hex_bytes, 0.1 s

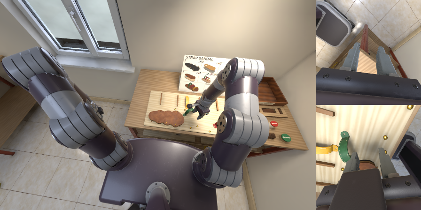R 274 741 361, 0 100 -1, 31 0 -95, 46. L -355 684 295, -1 100 1, -42 -1 91, 38. Base. Camera 849, 0 86 51, 100 0 0

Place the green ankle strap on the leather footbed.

7FD79A7A57FD7FF7E583680080080080080080097B800800800
